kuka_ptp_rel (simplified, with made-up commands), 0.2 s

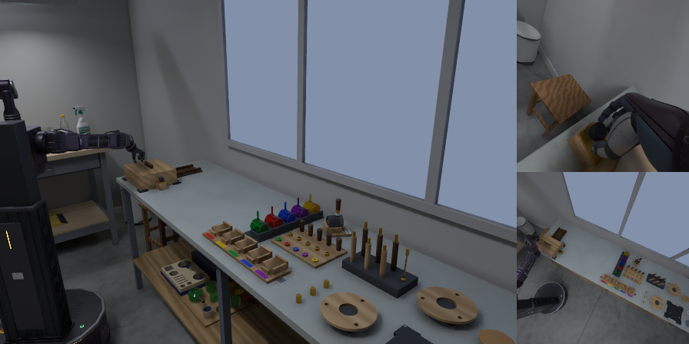R joints 77 44 -88 61 52 -59 64, 647 -355 73, 0 0 -100, 82 -57 0, 18, tips 8 18 104, 16 60 105, 6 38 56, -8 35 49, -18 34 45. Torso joints 643. Base. Camera -1639 -1030 732, 95 -3 -31, -4 -100 -2

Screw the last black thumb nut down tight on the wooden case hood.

GRIP(7.8)
SET_thumb({thumb_x -6.2, thumb_y 6.0, thumb_z 0.1})
SET_index({index_x 6.4, index_y -6.0, index_z 0.1})
SET_ring({ring_x 0.0, ring_y 0.0, ring_z 0.9})
SET_little({little_x 0.8, little_y -0.2, little_z 0.9})
